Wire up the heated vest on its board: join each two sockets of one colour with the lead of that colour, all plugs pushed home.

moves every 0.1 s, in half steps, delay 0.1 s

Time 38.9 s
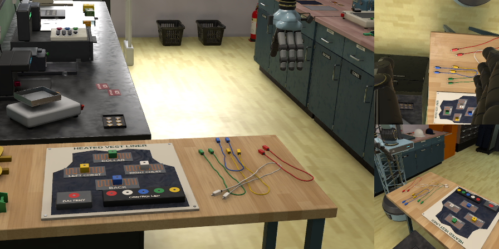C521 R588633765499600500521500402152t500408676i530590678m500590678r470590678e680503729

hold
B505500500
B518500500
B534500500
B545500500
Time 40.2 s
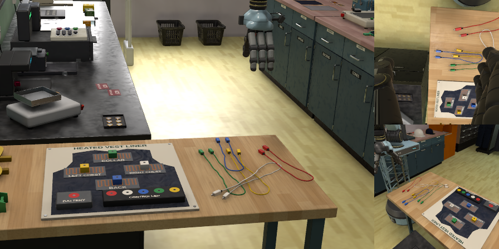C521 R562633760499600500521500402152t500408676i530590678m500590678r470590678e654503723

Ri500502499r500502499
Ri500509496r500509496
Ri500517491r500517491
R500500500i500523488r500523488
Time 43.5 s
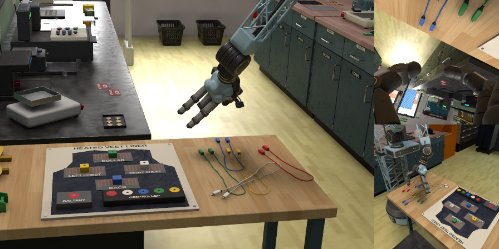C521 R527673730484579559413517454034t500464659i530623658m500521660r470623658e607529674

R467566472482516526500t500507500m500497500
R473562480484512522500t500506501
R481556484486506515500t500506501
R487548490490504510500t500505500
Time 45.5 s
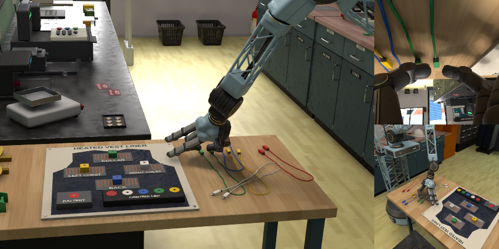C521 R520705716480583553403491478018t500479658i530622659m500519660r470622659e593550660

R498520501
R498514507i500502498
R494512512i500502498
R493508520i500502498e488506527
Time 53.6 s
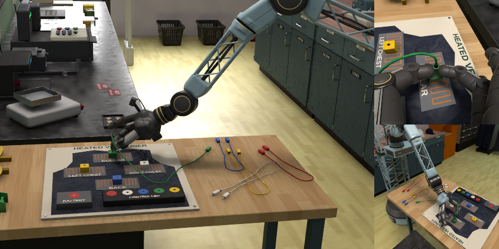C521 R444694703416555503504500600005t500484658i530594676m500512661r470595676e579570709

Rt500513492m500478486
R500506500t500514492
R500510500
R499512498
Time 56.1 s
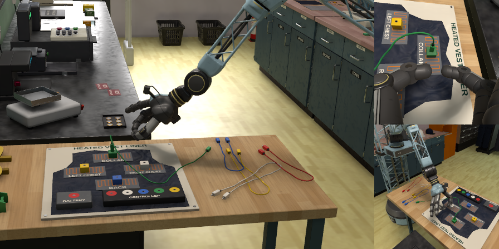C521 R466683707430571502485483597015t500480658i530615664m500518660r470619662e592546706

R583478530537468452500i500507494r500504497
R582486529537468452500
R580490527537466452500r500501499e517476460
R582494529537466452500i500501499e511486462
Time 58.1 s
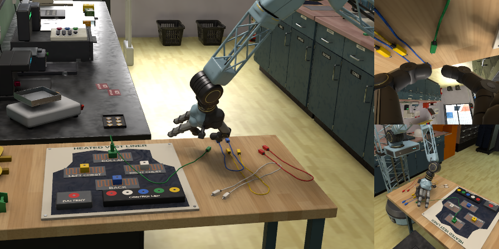C521 R523696728506583556403491524015t500480658i530624657m500518660r470623659e590550673

R500510497500506500500
R500520497500510500500
R500526497500512500500
R502528499500512500500
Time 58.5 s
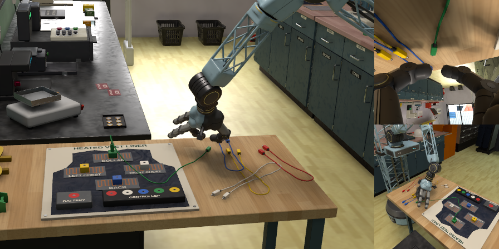C521 R523699728509583556405491529015t500480658i530624657m500518660r470625657e588553673

R502526499500510500500
R502526499500510500500
R500526500
R500526500498502501500
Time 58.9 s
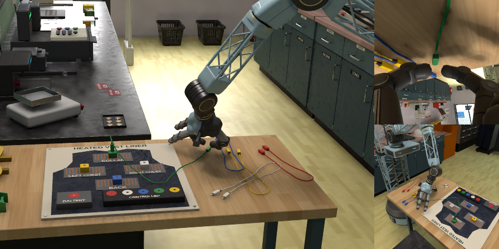C521 R524704727513583555407491537015t500480658i530624657m500518660r470625657e585558673

R500524500
R500518500
R500514500i500500501e493510510
Ri500498502
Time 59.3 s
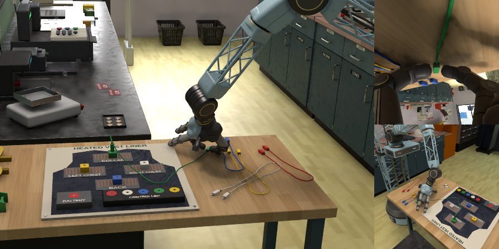C521 R524708727511583555408488537015t500480658i530627654m500518660r470625657e584559672

hold
R497508500i500496504
Rt500501501i500497503m500498500
Rt500504501m500495500
Ri500498502m500495500
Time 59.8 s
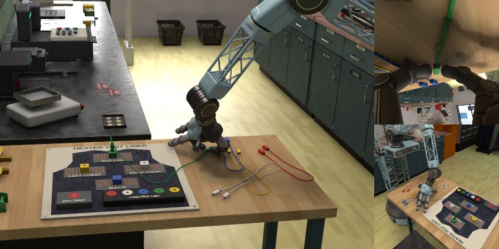C521 R524708727511583554408488537012t500481657i530627655m500516660r470625657e584559673

Rt500504501m500495500
Rt500499500m500499499
Rt500503498i500495504m500491495r500496503
Rt500508495i500493506m500484490r500493506
Rt500512493m500480487r500493506
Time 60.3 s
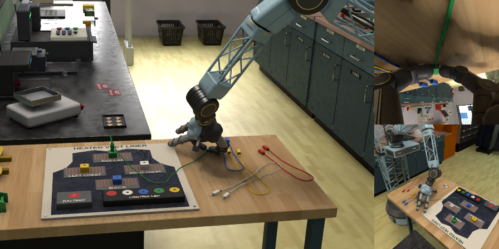C521 R524708727510583554408487537006t500483657i530626655m500512659r470621660e584559673

Ri500493506r500492506
R498502501t500513493m500481489r500492506
R500496500i500493506r500492506
R500490500i500493506r500492505
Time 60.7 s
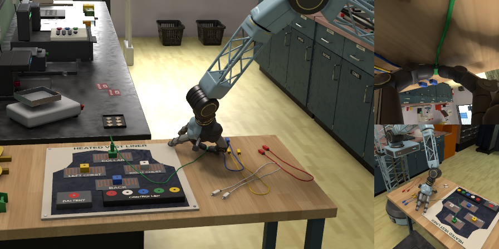C521 R524708727511583554408488537005t500484657i530625657m500512659r470612667e585559673

R501484502i500493506m500480488r500492505
R501480502i500493506r500492505
R501478502i500492506r500492505
R500476500t500509495i500492506m500485492r500492504
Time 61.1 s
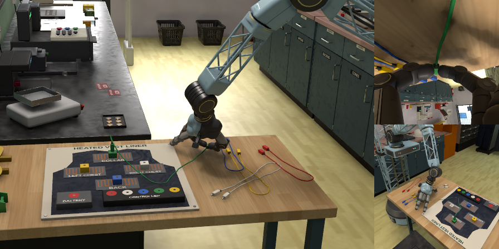C521 R524704727513583554408490537005t500484657i530617663m500512659r470603673e586557674

R500476500t500506496i500492506m500490495
Rt500505497i500492505m500491496
R501496502i500492505r500497501
Ri500492505r500497501
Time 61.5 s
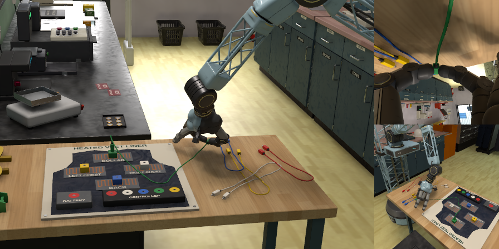C521 R524701727513583554407491537006t500484657i530607670m500512660r470597676e587554674

Ri500492505
R500498500i500492504
R500490500
R499478498
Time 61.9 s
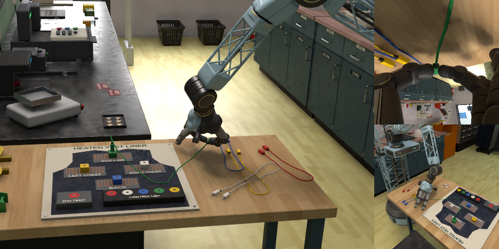C521 R524700727513583554407491537006t500484657i530598675m500512660r470594676e587554674

R497460492497502502500i500497501
R493446480493504508500
R483438460486510515500
R475440436478514524500
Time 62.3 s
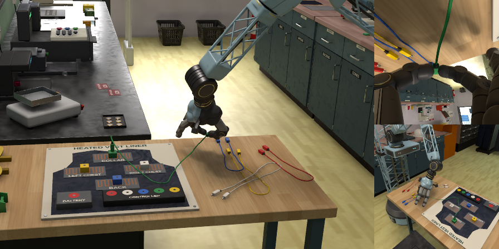C521 R522690723510586549410487541006t500484658i530595676m500512660r470594676e593545676

R466450418470516530500t500506497m500490495
R461460409466520535500t500508495m500488493
R458470401464522539500t500509495m500486492
R459478398463522540500t500510494m500484491
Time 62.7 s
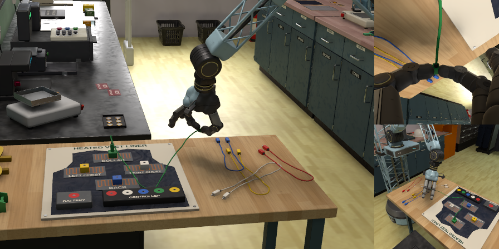C521 R514681703492596528421477557005t500484657i530595676m500512660r470594676e601534679

R460484400463520540500t500512493m500482489
R460488400463520540500t500513492m500481488
R459492398463520540500
R459496396461520542500t500514492m500480488
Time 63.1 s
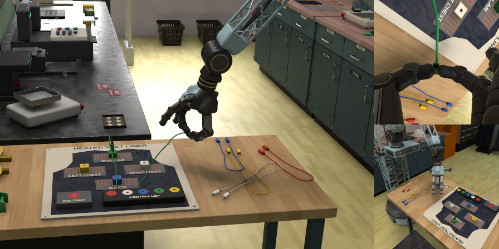C521 R505678681467594506438474574005t500484657i530595676m500512660r470594676e606528680

R459500396461522542500
R460502397461522542500
R459506396463520540500
R460510397463520540500e470534493
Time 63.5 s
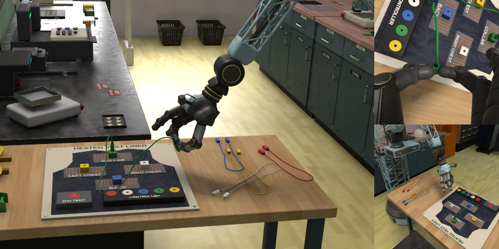C521 R495677659441580489458481589005t500484658i530595676m500512660r470594676e605530680

R462516403464520539500
R467520412469516536500
R473524430476514528500
R480528450481510522500
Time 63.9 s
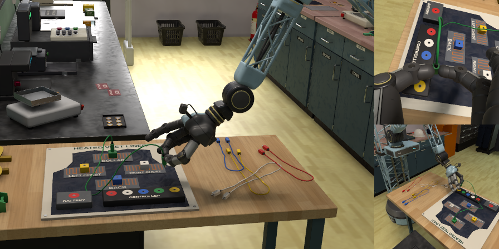C521 R487680641422560483473493596005t500484658i530595676m500512660r470594676e597540675

R490528467488506514500
R498524487
R499512496497500502500t500512492i500499501m500481489
Rt500509495i500497501m500486493r500498501
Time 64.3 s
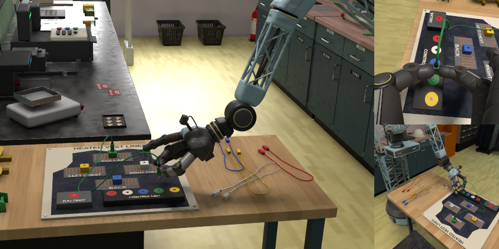C521 R486684636418555482476497597005t500484658i530595676m500512660r470594676e593546673

Rt500506496m500490495
Ri500499500r500499500
R501502502m500490495
R501508502i500502500r500501499
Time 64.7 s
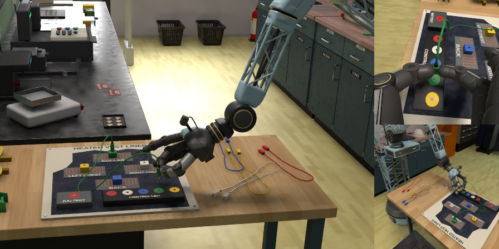C521 R486685636418554481476498597005t500484658i530593677m500512660r470593677e593546674

R502516499501500502500
R502524499
R502528499
R502526499498500501500
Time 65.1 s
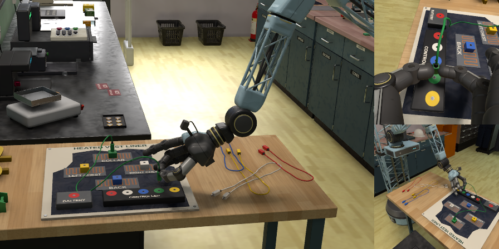C521 R486689636418554482476497597005t500484658i530594677m500512660r470594676e590549673

R502522499
R500516500
R501514502
R501510502
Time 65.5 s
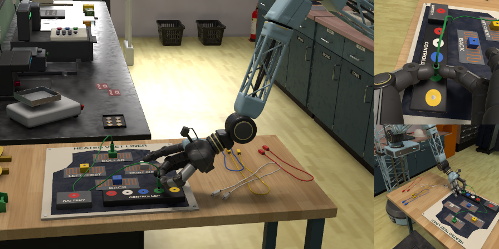C521 R486693636418553481476497597005t500484658i530594677m500512660r470594676e588553673

R500508500
R500506500
R500508500
hold
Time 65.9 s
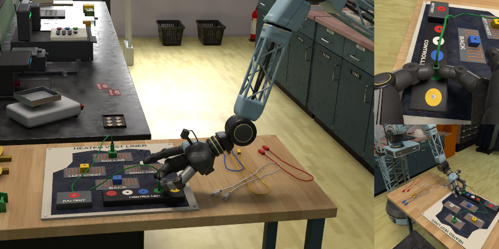C521 R486695636418553481476497597005t500484658i530594677m500512660r470594676e587554673

Rt500508495i500500499m500488494r500501500
Rt500509495m500486493
Rt500511494m500484492
Rt500513492m500481489
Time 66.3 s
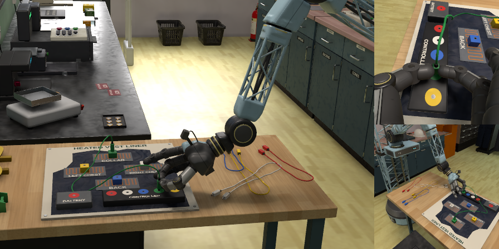C521 R486695636418553481476497597005t500484658i530594676m500512660r470595676e587554673

R500506500t500514492m500479488
R500510500
R500512500
R500516500
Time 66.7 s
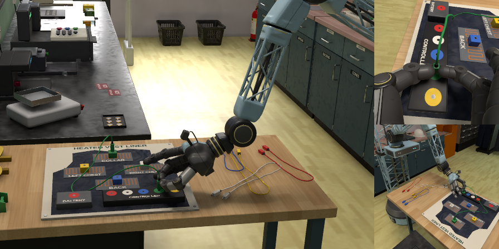C521 R486695636417553481476497597005t500484658i530594676m500513660r470595676e587555673

R499518498
R497520500
R497520500
R497522500
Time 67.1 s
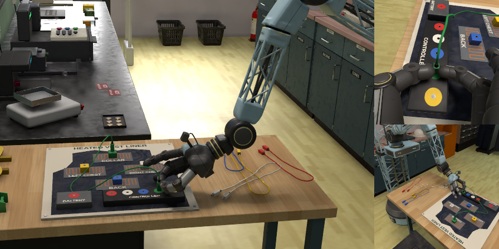C521 R486697636417553481476497597005t500485657i530594676m500513660r470595676e586556673

R497522500t500513493m500478487
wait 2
R497512500t500506496m500488494
R497502500t500501500m500499500
R497500500t500499500m500500501
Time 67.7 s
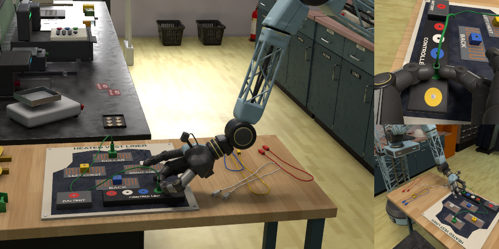C521 R486697636418553481476498597005t500484657i530594676m500513660r470595676e587555674

R499500498m500501500
R506496501t500499500
R514490505t500499500i500502499m500501500r500502499e510484493
R527476512503498498500t500496500m500503500e519468498
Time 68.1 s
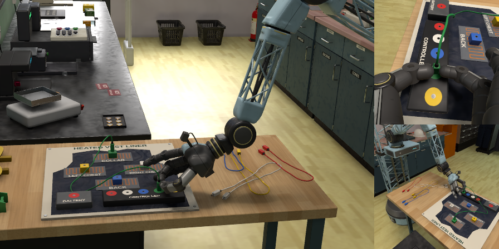C521 R487696636418554481476498597008t500483658i530594676m500514660r470595676e587554673

R538464524506494495500t500497500i500511495m500504500r500511494
R546456548516490491500i500516492r500516491
R550456570524484485500i500521488r500517490
R553458583530478480500i500518488r500514491
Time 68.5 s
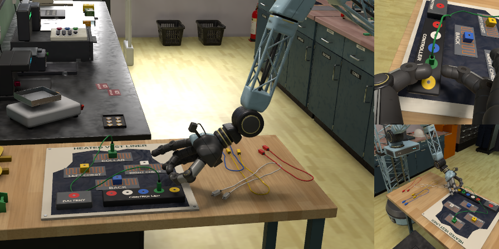C521 R496689644421559481471491595015t500480658i530607670m500518660r470607670e596541677

R552466599534476475500i500513490r500512492
R549472606537474472500i500507494r500510493
R548478607538472474500i500504496r500507494
R548482607540472473500
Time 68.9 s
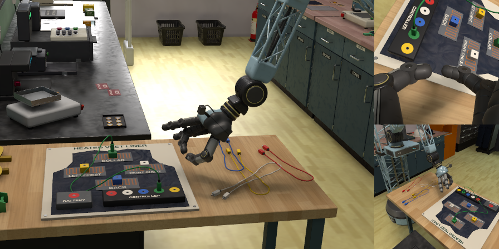C521 R507682664435575485451474584015t500480657i530623659m500518660r470622659e606528687

R546486608538472471500r500502498
R545488606538472471500i500501499r500505496
R546492608541472472500r500505496
R545496606541474472500
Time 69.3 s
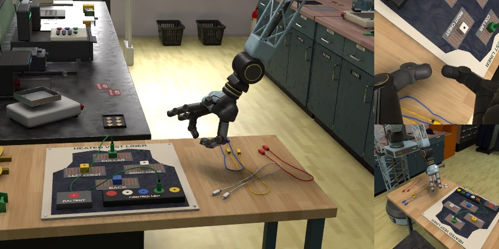C521 R517680687453588497430465562015t500480657i530624657m500518660r470623658e613522693

R544498605541474472500
R542500606541472472500e502498496
R542502606541472472500
R543508608540472473500
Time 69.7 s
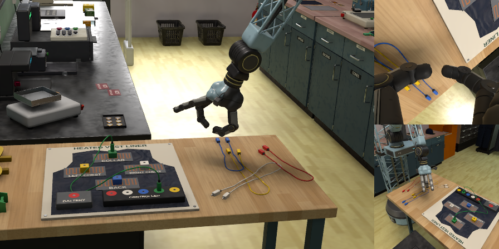C521 R526680710469594516413465535015t500480657i530624657m500518660r470624658e614521693

R544512605540472473500
R544518605542474473500
R543522600542474473500
R539530591538476477500
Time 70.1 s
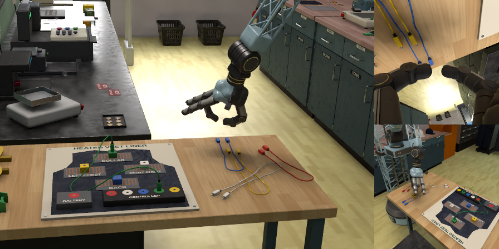C521 R536683733481591537403477508015t500480657i530624657m500518660r470623658e609525686

R533538580533478480500
R523546558525484486500
R514548535517490490500e454558452
R508540517e466546468
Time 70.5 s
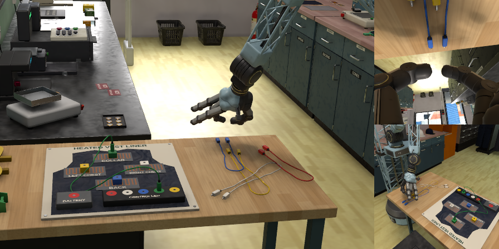C521 R542691748486584552401489491015t500480657i530624657m500518660r470623658e600536676

R503528508e479530478
Re490516487
R499504498
R500500500
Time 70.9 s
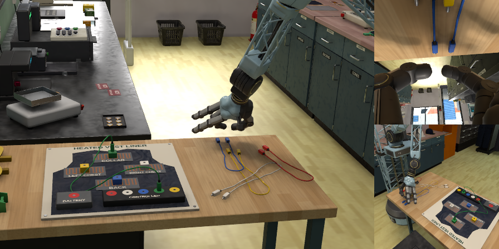C521 R543696750487583554401491490015t500480657i530624657m500518660r470623658e597540673

hold
R500502500t500498501m500501500
R500510497500498500500
R502520493500496500500
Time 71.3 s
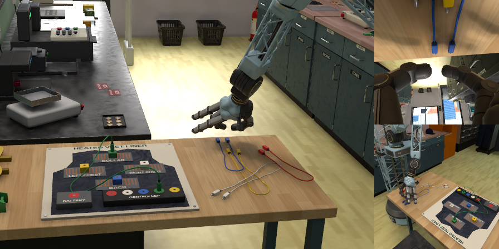C521 R543697749486583554401491489017t500479658i530624657m500519660r470623658e597541672

R503526490500496500500t500499500
R501526492500496500500
R501526492500496500500
R502526493500496500500
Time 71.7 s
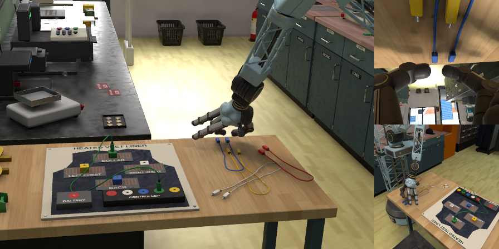C521 R543702748485583554401491486018t500478658i530624657m500519660r470623658e594546666

R501526494500496500500
R501524502
R500518503
R499510506
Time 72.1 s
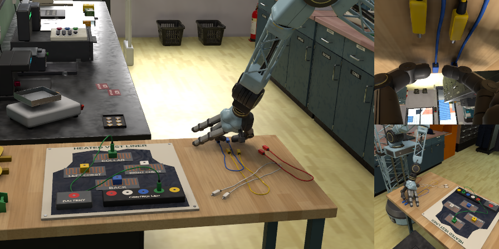C521 R543708747484583554402491485018t500478658i530624657m500519660r470623658e591552662

R499502508
R500502513
R498506511
R498508504
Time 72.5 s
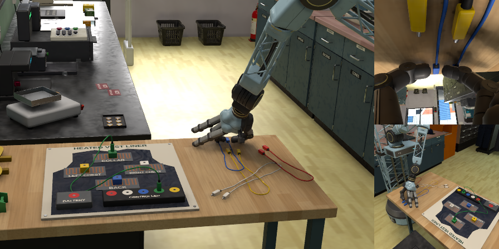C521 R543708749484583554402491485017t500478658i530624657m500519660r470623658e590553663

R498506501m500501500
hold
hold
hold
Rt500503501m500496500
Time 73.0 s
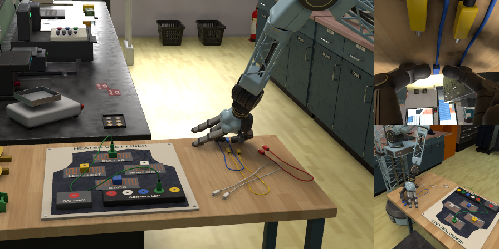C521 R543709750484583553402491484018t500479657i530625657m500520660r470623658e590554663

Rt500504501m500495500
Rm500495500
Rt500503501m500495500
Rt500503501m500495500
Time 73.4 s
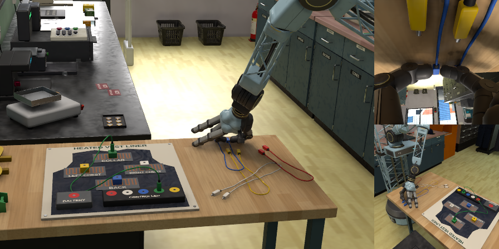C521 R543709750484583553402491484009t500482657i530625657m500515660r470623658e590554663

R499506498t500500499m500497498r500501499
Rt500505497i500495505m500489493r500498502
Rt500509494i500493506m500482488r500494505
R499502498t500511494m500481488r500491507
R499496498t500512494i500493506m500481489r500491507
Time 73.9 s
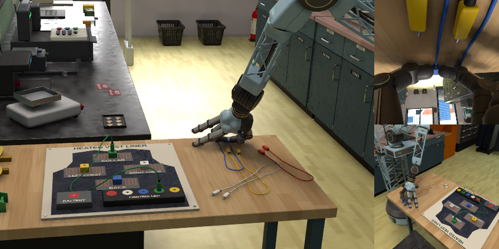C521 R543709750483583553402490484006t500483656i530624658m500512659r470619662e590554662

R500490500i500492506r500494505
R501486502i500492506r500497502e508478521
R501482502t500510495i500492506m500483490e510476523
R500478500t500507497i500492505m500488494r500497502e513472520
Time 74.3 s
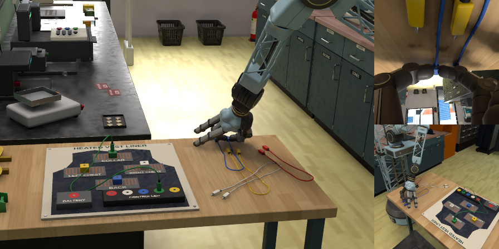C521 R543706750484583553402491484006t500483656i530615664m500512659r470609670e592551664

R500476500t500505498i500492505m500492496r500496502e513472520
R503476500i500492505e513474518
R500482500i500492505e511480514
Ri500492505r500496502e506490508
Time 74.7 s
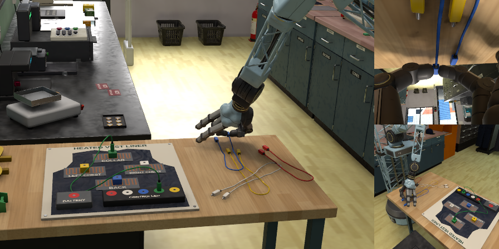C521 R543701750484583553402491484006t500483657i530606670m500513660r470605672e594545668

R500498500i500491504r500495503
hold
Ri500495502r500496502
R500496500r500499500
